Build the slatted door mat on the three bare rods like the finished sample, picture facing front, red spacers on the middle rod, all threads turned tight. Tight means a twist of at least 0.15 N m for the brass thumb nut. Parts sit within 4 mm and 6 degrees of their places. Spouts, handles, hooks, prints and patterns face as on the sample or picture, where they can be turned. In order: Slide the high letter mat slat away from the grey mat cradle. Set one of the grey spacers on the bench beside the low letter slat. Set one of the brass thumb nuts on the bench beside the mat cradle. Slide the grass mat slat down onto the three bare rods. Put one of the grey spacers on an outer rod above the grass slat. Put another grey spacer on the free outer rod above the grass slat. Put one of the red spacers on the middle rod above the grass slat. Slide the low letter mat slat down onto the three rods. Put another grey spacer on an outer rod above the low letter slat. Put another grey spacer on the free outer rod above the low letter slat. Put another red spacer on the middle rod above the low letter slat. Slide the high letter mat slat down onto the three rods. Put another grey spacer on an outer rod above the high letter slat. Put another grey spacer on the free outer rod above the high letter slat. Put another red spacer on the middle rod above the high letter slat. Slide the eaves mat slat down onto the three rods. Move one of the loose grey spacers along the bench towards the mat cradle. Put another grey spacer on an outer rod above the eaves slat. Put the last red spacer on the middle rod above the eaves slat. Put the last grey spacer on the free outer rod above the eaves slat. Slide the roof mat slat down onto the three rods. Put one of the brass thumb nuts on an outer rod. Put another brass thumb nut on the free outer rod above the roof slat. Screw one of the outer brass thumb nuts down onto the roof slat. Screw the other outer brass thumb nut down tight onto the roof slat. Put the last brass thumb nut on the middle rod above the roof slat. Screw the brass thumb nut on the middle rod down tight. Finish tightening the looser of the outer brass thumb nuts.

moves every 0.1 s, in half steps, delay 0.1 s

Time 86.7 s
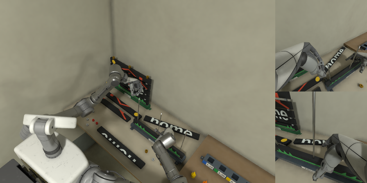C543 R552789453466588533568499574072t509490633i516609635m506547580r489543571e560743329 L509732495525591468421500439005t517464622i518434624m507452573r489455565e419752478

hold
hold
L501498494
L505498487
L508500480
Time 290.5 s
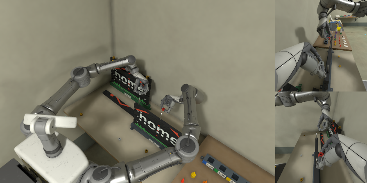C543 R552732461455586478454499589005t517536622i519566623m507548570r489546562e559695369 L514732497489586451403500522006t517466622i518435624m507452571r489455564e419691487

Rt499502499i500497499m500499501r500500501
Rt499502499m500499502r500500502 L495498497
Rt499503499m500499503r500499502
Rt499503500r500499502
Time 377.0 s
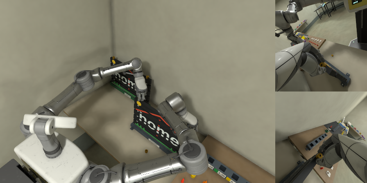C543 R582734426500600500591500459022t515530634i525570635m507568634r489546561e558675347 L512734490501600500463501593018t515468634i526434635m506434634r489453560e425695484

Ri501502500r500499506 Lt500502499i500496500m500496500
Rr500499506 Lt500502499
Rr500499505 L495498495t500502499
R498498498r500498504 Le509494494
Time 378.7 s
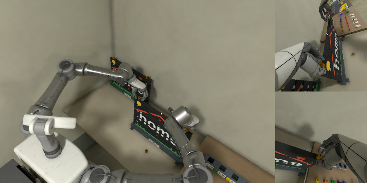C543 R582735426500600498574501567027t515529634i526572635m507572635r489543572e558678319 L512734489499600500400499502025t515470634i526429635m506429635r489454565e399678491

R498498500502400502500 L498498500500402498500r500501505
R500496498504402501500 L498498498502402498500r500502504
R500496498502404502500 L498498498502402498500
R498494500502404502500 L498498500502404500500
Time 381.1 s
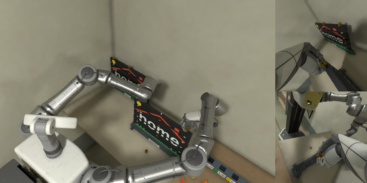C543 R582735426499600501402499522011t516535633i526563635m506563634r489544564e562690351 L512735489500600500555500416012t516463633i526433635m506437634r489455562e437670465

Rt500516495i498493498m501494498r500501497 Lt500484494i498509497m500506498r500499498
R493498497500508498500t500514496i498494498m500495498r500501498 L496496501500508498500t501479492i498512496m500508497r500499499
R495498497500524498500t500513496i498495498 L496496501500522498500t501476491i498513496m500509496r500499499
R496498499500550500500t500512496i499495498m500496498r500502499 L496496499500550500500t501476491i498514496m500510496e468488524
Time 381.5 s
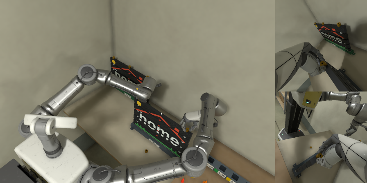C543 R582735426500600500404500529013t516534634i525563635m506563634r489545561e562690348 L512735490500600499549500413011t516463633i526433635m507437634r489454560e435669467

R496498499500586500500t500512496 L496496501500586500500t501479492i498512496m500508497
R495498497500610500500t500515495i499494498m500495498 L498496498500610500500t500485495i498509497m499506498e415486558
R495498497502620500500t501519493i498492497m500493497 L497496497500618498500t500485495i498510497
R496498499502618500500t501521493i498491497m500491497 L499496496500616498500t500485495e408514562
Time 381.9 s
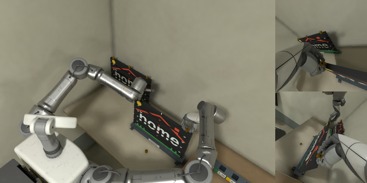C543 R582735426501600499446502584013t516535633i526563635m506563634r489547560e562686328 L511735490499600500480500402012t517462633i526432635m506437635r489454560e418666478

R498498498504612499500t501522493 L500498498498610498500t500486495
R498498498504604499500t501522492i498490497m500491496 L500498498498604498500t500487496i498510497m500506498e426528546
R496498499504600499500t500520493i498491497m499492496 L501498496498600498500t499488496i499509497m501505498
R496498499502600500500t500517494i498492497m499493496 L501498494498600498500t499488496
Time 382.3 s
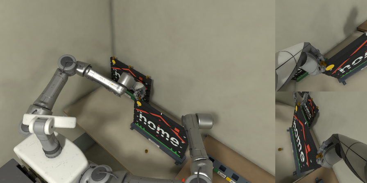C543 R582735426500600499520501598012t516535634i526563635m507563634r489547560e558682315 L511735490498600501418499443012t516463634i525433635m506437635r489454560e402671487

R498498500502600500500t500515495i499493497m500494497e501494514 L501498494498600498500t499488496m500504498
R498498500502598500500t499514496i499494498m500495498 L501498494498596498500t499488496i499507498m500504498
R498498500502600498500t500515495 L502496491498598498500t499488496e514584524
R500498500502606498500t500517495 L500498492498604500500t499487496e544614521
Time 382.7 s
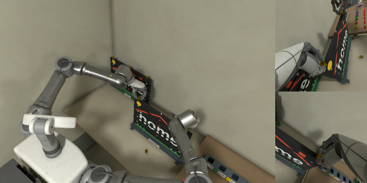C543 R582735426499600499579501561013t516534634i526563635m506563634r489547560e559681319 L512734490499600502401499511013t516465634i526434635m507437634r489454560e399681492

R500498500500612498500t500516495 L497498495496612501500t500485495
R500498500500618498500t500517495 L497500495497618503500t500484495
R500496498500616498500t500513496i499495498m500496498e501492619 L498498490497616503500t500489497i499504499m500503499
R498496498498590498500t500504499i500498500m500499500 L495498489496590501500t500497499i500502499m500501499
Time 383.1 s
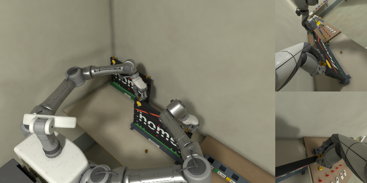C543 R582735426499600501599501485013t516534634i526563635m506563634r489547560e560679339 L512734490501600501439499579013t516464634i526434635m507437635r489454560e416696489

R497496497498560498500t500499500i500501500m500501500 L495498489498560502500t500501500i500501500m500501500
R495496497498530498500 L493498489500530502500i500499500m500499500
Ri500501500m500501500 Lt500500499i500498500m500498500
Rt500500499i500501500m500501500 L493500495500502502500t500499499
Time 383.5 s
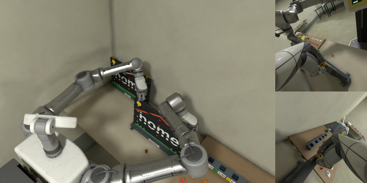C543 R582735426500600500591500459016t516532634i526565635m506564634r489547560e560679346 L512734489501600500463500593017t515468634i526434635m507436634r489454560e425696484

Rt500498500i500503500m500503500 Lt500500499i500496500m500496500
Rt499496500i500505500m500505500 Lt500502500i500496500m500496500
Ri500504500m500504500 Li500497500
Rt500499500i500504500m500504500r500498504 Lt500502500i500499500
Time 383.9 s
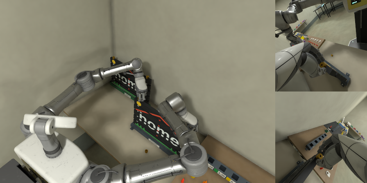C543 R582735426500600499591500459024t515529634i526569635m506569634r489547560e560679347 L512734489500600500464500593024t515470634i526429635m507432634r489454560e425696484

Rr500497507
R496498501m501502501r500497507 Lt500499500
Ri500501500r500499506 Lt500499500m500498500r500501502
Rr500500504 Li500499500m500497500r500501505
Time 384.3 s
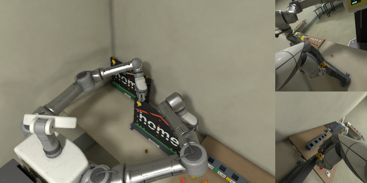C543 R582735426500600499591500459026t515529634i526571635m507572635r489543569e560679347 L512734489500600500464500593025t515471634i526429635m507430634r489454561e425696484

Rm500501500 Lr500502505
hold
R496496499500492500500r500500501 L495498497500492500500
R496496499500476500500 L495498497500478500500
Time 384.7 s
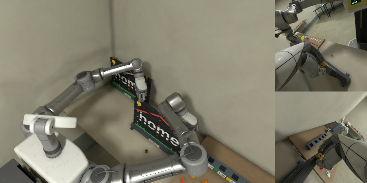C543 R582735426500600499593500463027t515529634i526572635m507572635r489544571e560679347 L512735489500600500460500592026t515471634i526428635m507429634r489456565e425696484

R498496498500446500500 L496498499500450500500e447498530
R496498499502412500500e503504423 L494498501500420500500
R496498499502388500500 L494496499500400498500
R495496497502380502500 L495496497500392498500m500500501r500500503
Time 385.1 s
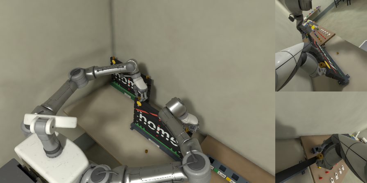C543 R582735426500600499599500516027t515529634i526572635m507572635r489544571e560680332 L512735490498600501421498562026t515470634i526428635m507428634r489456565e409694492

R498496498502380502500 L497496497499392496500r500500504e429446514
R498496500502382500500 L498498498499394496500r500500504
R498498500502386500500 L498498500502400498500t500501500r500500503
R498496500502394502500 L496500501502406498500i500500501m500499500
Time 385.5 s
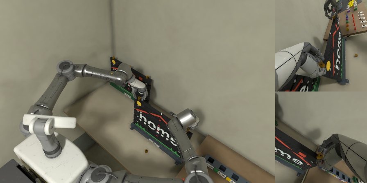C543 R582735426501600498545501589027t515529634i526572635m507572635r489544571e559682316 L512735489498600500402498482026t515471634i526428635m507428635r489456570e398682493

R500496500502398502500 L498498500502408498500
R498496500502400502500 L498498500502408498500
R496496501502400502500e519532545 L498498500502408500500e553476473
R494496501502394502500 L498498498502404500500
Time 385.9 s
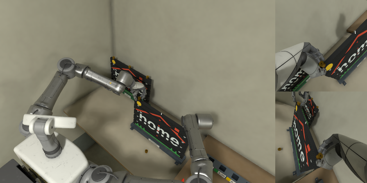C543 R582735426501600499484501599027t515529634i526572635m507572635r489544571e560684319 L511735489500600499427499431027t515471634i526428636m507427635r489456571e404676489

R494498501501384504500 L498496500502398500500
R494496501500380502500 L498496500500394502500e592482446
R494496501498380502500t500499500i500501500 L496498501500392502500i500502500
R494496499498398502500t500502500i500498500m500497500 L493496497502408502500t500497501i500505500m500504500
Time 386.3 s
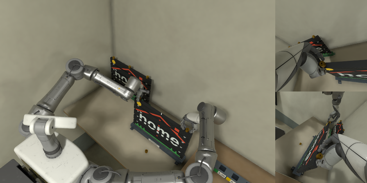C543 R582735426501600501416500554027t515529634i526572635m507572635r489544571e563691339 L512735490501600499494499400027t515471634i526428636m507427635r489456571e420673480

R492496500498428502500t500503500i500496500m500495500 L493496497503436503500t501496501i500507500m500505500
R492496500498460500500 L493496497500464502500t501496500m500505500
R494494499498484498500t500503500i500496500m500495500 L495496497500486502500t501494500m500505500
Ri500496500 L495496497t501492498i499505498m500503499r500500499
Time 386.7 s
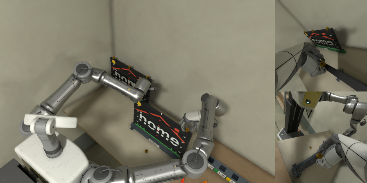C543 R582735426500600501403500522019t516532634i526568635m507567635r489544571e563694351 L511735490500600499525499403017t516467634i526434636m507433635r489456571e428673475

R495498497t500503500 Lt501485495i498509497m500505497r500500497
Rt500506498i499498499m500497498r500500499 Lt501491497i498507498m500502498
R496498499t501517495i498493498m500493497r500500497 Lt500494498i499505498m500500499r500500497
Rt501514496i498495498m500495498 Lt500493498i499506498m500501500r500500497
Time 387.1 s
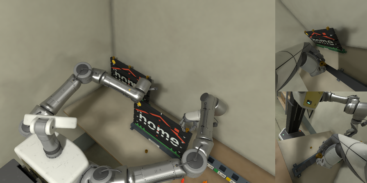C543 R582735426500600500403500522014t516534633i526566635m507563634r489544570e563694351 L512735489500600500525500403014t516465634i526434636m507435634r489456568e428673475

Rt501514496i499494498m499495498r500500497 Lt500489497i499508497m500502499r500500497
Rt501517494i499492497m499494497r500500497 L496496501t500488496m500503499r500499497
R494496499t501519493i499491497r500500497 Lt500488496r500499497
Rt501521492i498490497m500493497r500500497 Lt501486496i498509498m500504499r500499497
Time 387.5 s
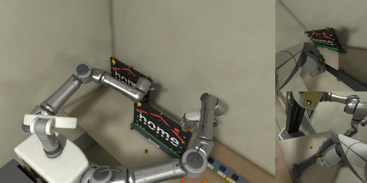C543 R582735426500600500403500522012t516535633i526565635m506562633r489544566e563694351 L512735490500600500525500403013t516465634i526435635m507435634r489455564e428674475

Rt502523491i498489496m500492496r500501497 Lt500487496r500499497
Rt502526490i498488496m500491496r500501497 Lt500487496i498509497
R494496499500502500500t501524491m500492496r500501497 L496496499500502500500t500488496m500503499r500499498
R494496499500516500500t501523491i498489496 L496496501500518500500t500489497i499508497m500502499
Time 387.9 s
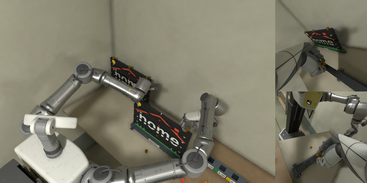C543 R582735426500600500403500524012t516535633i526565635m507562634r489545562e563694351 L512735490499600500523500403013t516465634i526435636m507436634r489454560e428673475

R494496499500538500500t501521492i498491496m500493497r500501498e503494469 L498496500500540498500t500490497i499507498m500501499e473496518
R494496499500572500500t501519493i498492497m500494497 L496496499500574498500t500490497
R494496499502598500500t500518494i498493498m500495498r500502499 L496496499500604498500t500490497
R494496499502612500500t500518494e491476391 L495496497500618498500t500490498e408518556
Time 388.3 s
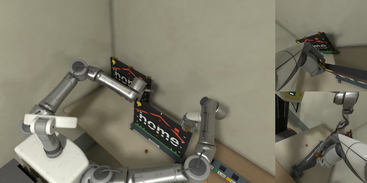C543 R582735426500600499423501564013t516535633i526565634m507562633r489546560e563691337 L512735490499600500476500403013t516464634i527435636m507435634r489454560e416673482

R494496499502614500500t500519494 L497496497500620498500t500489497i498508497m500503499
R494496499502612500500t500518494m499496498 L498496498498618498500t500487496i498509497m500505499
R496498501502608500500t500518494i499494497 L500498498498614498500t500489496e442536534
R495496503504602499500t500517494 L500498498500608498500t500489496i498508497m500504498
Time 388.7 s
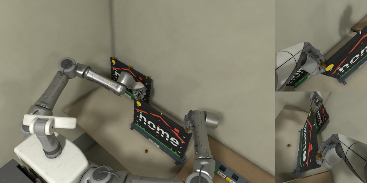C543 R582735426500600498492502600013t516534634i525564635m506562633r489547560e560685318 L511735490498600500411499454013t516464634i526435636m507435635r489454560e400678491

R494496501504598499500t500517494i499494498 L499496496500604498500t499491497
R494496501504596499500t500521493i498493498m500495498 L499496496498602498500t499491497i498507498m500503499e513560513
R495496503503598497500t501523491i498491497m500494497 L499496496498604498500t500488496m500503499e540598511
R495496505502600498500t500524491m500493497 L497496497498606498500t500484495i499508498m500504499
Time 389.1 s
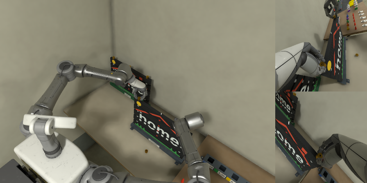C543 R582735426500600499558501581012t516535633i525565634m506562634r489547560e559684316 L512734490499600501404499526013t516466634i525436635m506436634r489454560e401691494

R495496503502606498500t501525491i498488496m500491497 L495498497498612500500t500484495
R494496501502612500500t500524491e513496591 L494498493500608500500t500490497i499504498m500502499
R494496501500614500500t500523492 L494496491498582502500t500499500i499501500m500501500
R495496503498602498500t500514496i499493498m500495498 L494496491498550502500t500501500i499499500m500499500
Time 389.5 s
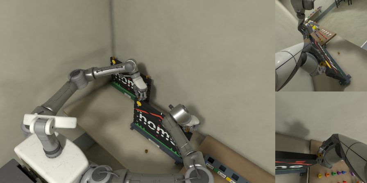C543 R582735426499600500599501516012t516535633i525565635m506562634r489547560e561684331 L512734490501600500444501583014t516466634i526437635m506436634r489454560e418698489

R495496503498574498500t500503499i500499499m500499499 L494498493500522502500i500499500
R494496501500546498500t500500499i500501500m500501500 Lt500499500i500498500m500498500
R494496499500522498500t500499500 Lt500499499i500498500m500498500
Ri500501500m500501500 Lt500502499i500495500m500496500
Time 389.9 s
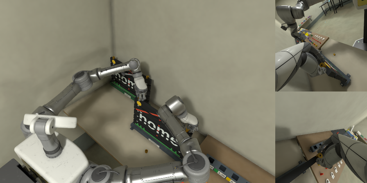C543 R582735426500600500598500478015t516534633i526566635m506564635r489547560e562684341 L512734489501600500452501588019t515470635i525435635m506434635r489454560e421698487

Rt500499500 L495498497500500502500t500503499i500493500m500495500r500502504
Rt499497500i500504500m500504499 Lm500495501r500503507
Ri499504500m500504499 Lt500501500r500503507
Rm500504499 Lt500499500r500501506
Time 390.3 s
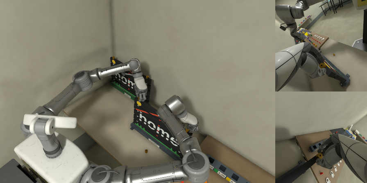C543 R582735426500600500598500478022t515531634i525571635m506568634r489547560e561684342 L512734489500600500452500588028t515472634i525428635m506428635r489457567e421698487

R498498500i500501500m500504501r500498504 L496500499t500499501r500500504
Rt500499500r500499505 L496500499r500499503
Rr500499506
R498498498t500499501i500501501m501501501r500499506 Lr500500501
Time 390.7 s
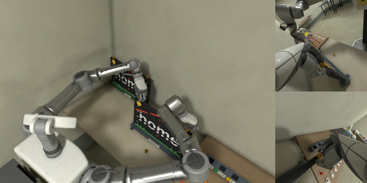C543 R582735426500600500598500478025t515530634i526571635m506571635r489546565e562684342 L512735489500600500452500588027t515471634i525428635m506428635r489456571e421698487

hold
R498496498500498500500i500501500r500498504
R496496499500486500500 L496498499500488500500
R496498499500470500500e499496480 L496498499500470500500
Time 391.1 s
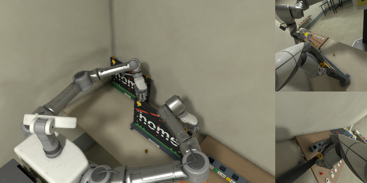C543 R582735426500600500598500482026t515530634i525572635m507572636r489543571e562684341 L512735489500600500450500586027t515471635i525428635m506428635r489457571e420698487

R496498499500436500500 L496498499500436500500
R496496499500404500500 L496498499502406500500
R495496497502390500500 L494496499502392498500e409468531
R497496497502390502500 L495496497499392496500
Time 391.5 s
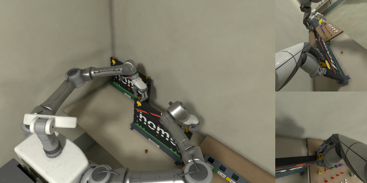C543 R582735426500600498592500540026t515530634i526572635m507572636r489543571e561684325 L512735490498600501410498544027t515471635i525428635m506428635r489457571e404695494

R498496498502390502500 L498496498499394496500
R500498500502392502500e490496455 L500500500500396498500
R500496502502392502500 L498500500500396498500
R498494502504394501500 L498498500502396498500
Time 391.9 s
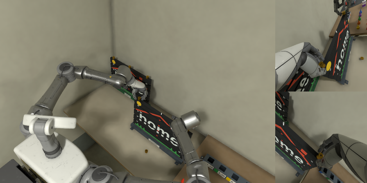C543 R582735426500600498536502593026t515530634i526572635m507572636r489543571e559684315 L512735489499600499405499470027t515471635i525428635m506428635r489457571e399686494

R496496501502396502500 L498496500502396500500
R496496501502390502500e518528553 L498498500502392500500
R496496501500384502500 L498498500502386502500
R494498501500382502500 L498498500502384502500e599478447
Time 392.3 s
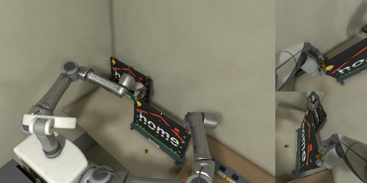C543 R582735426501600500460501592026t515530635i526572635m507572636r489543571e562688323 L512735490500600498453499412027t515471635i525428635m506428635r489457571e411682488

R494496501500386502500t501503500i500499500m500497500 L496496499502390502500t501497500i500502500m500502500
R494496499498412502500t501506500i500496500m500494500 L494496499502416502500t501494500i500505500m500505500
R492494500498444502500i500496500 L493496497503446503500m500505500
R492494500498474502500t501504500i500496500m500496500 L493496497502474502500t501495500i500505500m500505500
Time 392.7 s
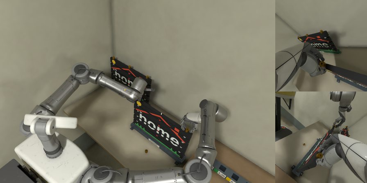C543 R582735426500600501414500550019t516533635i526569635m507567636r489543571e564693341 L512735490501600499513499401018t516466635i525432636m506432636r489457571e425680480

Rt500500499i500496500 Lt500495498i500503499m500503499
Rt501506498i500499500m500498499 Lt501485495i499507497m500506497r500500498
Rt501511497i499498499m499496498r500501498 L498496498500500502500t502478492i498511496m500509495r500500497
Rt501512497i499498499r500500497 Lt502481493m500508496r500500497
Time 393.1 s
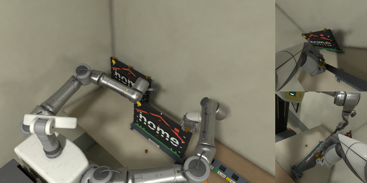C543 R582735426499600500412499547016t516533634i525566635m507565635r489543571e564693342 L511735489500600500516500401013t516463634i526433635m506436634r489457569e426680479

Rt501512497m500496498r500500497 Lt501482494m500507497r500500497
Rt501515496i500496499m500495498r500500497 L496496499t501485495i499510497m500506498r500500497
Rt501518494i500495498m500493497r500500497 L496496499500502498500t501482494i499511497m500507497r500500497
R492496500500512500500t502519494i499494498r500500497 L496496499500516498500t501487496i499508498m500505498r500499497
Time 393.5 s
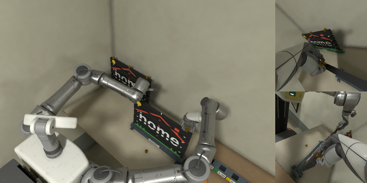C543 R582735426499600500412499547014t516535634i525566635m507564635r489544566e564693342 L512735490500600500516500401012t516463634i526433635m507436634r489457566e426680479

R492496500500532500500t502520493i499494498m499492497r500501497 L496496501500534500500t501487496r500499497
R494496499500562498500t502520493r500501497 L498496498500568500500t501486496r500499497e452504532
R494496499500590498500t501520493m500494497r500501497 L498496498500598500500t500489497i499507498m499503499r500499497
R494496499502604500500t501519494 L497498497498616498500t500491498i499506498e411520551
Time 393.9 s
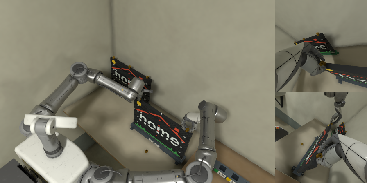C543 R582735426501600499438501578013t516535634i525565634m506563635r489545563e563691330 L512735490499600500471500404013t516463634i526433636m507435635r489455562e415680486

R494496499502608500500t501518494r500501498 L497498497498620498500t500491497i499507498r500499499
R494496501504606499500t501518494i499495498 L497498497500618498500t500491497r500498499e426528535
R497496503504604499500t501518494r500501499 L500498498500616498500t500491497
R496496501504600499500t501518494m499495498r500501499e491486477 L499498496498612498500t500492497m501504498
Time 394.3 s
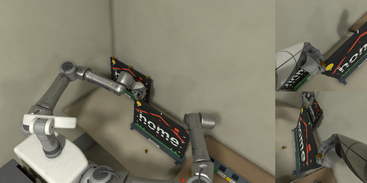C543 R582735426500600499518501598013t516535634i525565634m507563634r489546561e560686316 L511735490499600501405499468012t516463634i526433635m506435635r489453560e400685493

R494496501504596499500t501519494m499494498 L499498496498606498500t500491497
R495496503502596500500t501519494 L499496496498604498500t500491497
R497496503502596498500t501520493 L499496494498606498500t500488496i498506498m500504498
R497496503502600498500t501519493m500494497 L499498494498610500500t501487496m500505498
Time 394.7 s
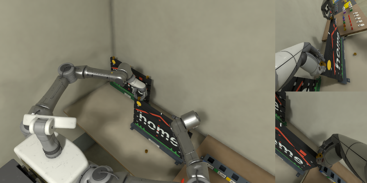C543 R582735426499600499570501571013t516535634i525566634m506563635r489546560e560685318 L512735490500600501406499533013t516464634i526435635m506435634r489453560e401692494

R497496503502604498500t501519493 L496496493498616500500t501485495
R496496501500596498500t500511497i500496499m500496498e510496590 L496496491498608502500t500491498i499504499m500503499
R496494501500572498500t500502500i500499500m500499500 L496498491497582503500t500499500i500501500m500501500
R496494501500544498500t500499500i500501500m500501500 L493496489498550502500t500501500i500499500m500499500
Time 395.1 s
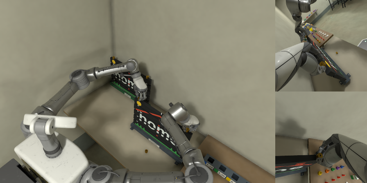C543 R582735426500600500599500514014t516534634i525566634m506564635r489546560e562685331 L512735490501600500451500587014t516466634i525435635m506436634r489453560e421698487

R496496499500522498500 L493498489500524502500m500498500
Rt500500499i500501500m500501500 Lt500499499i500498500m500498500
R496496501i500502500m500501500 Lt500498499i500498500m500498500
Rt499497500i500504500m500504500 L495498497t500501499i500495500m500496500
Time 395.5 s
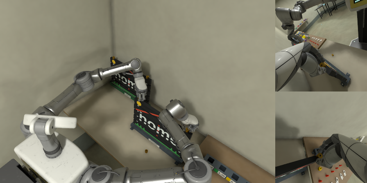C543 R582735426500600500600500505018t516533634i525567634m506566635r489546560e562685334 L512735489501600500460500592019t515469634i525433635m506434635r489453560e424698485

Rt499496500 Lm500496500
Ri500501500
Ri500500501m500503500r500498504
Ri500500501r500499506 L495498497
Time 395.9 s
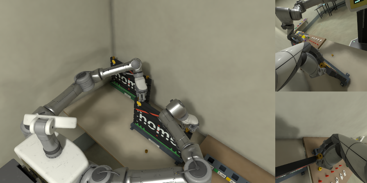C543 R582735426500600500600500505025t515529634i525570635m506570635r489546561e562685334 L512735489500600500460500592025t515470634i525429635m506430635r489453560e424697485

Ri500501500m500502500r500499507
Ri500501500r500499506
Rr500499505
Lt500499500
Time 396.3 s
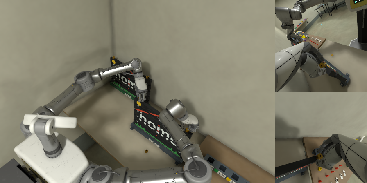C543 R582735426500600500600500505027t515529634i525571635m506572635r489544569e562685334 L512735489500600500460500592025t515470634i525429635m506430635r489453560e424697485

R498498498500488500500i500501500 L495496497500486500500
R498498498500470500500r500499501 L495496497500468500500t500498500e470498519
R496496499500440500500 L496498501500434500500
R494496499500412502500r500500501 L496498501500402500500
